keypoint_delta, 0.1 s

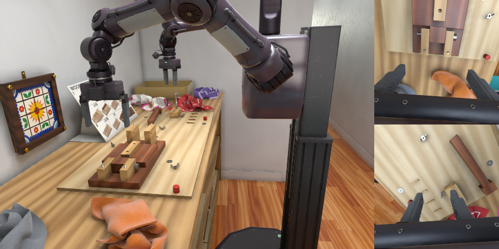R -94 231 1360, 0 100 0, -78 0 63, 48. L -244 235 737, 0 100 0, 99 0 -16, 110. Base. Camera 1279, -1 32 95, 100 4 0

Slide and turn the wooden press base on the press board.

R499501500532500474469499524 L500501500490499502510499499 B500500500
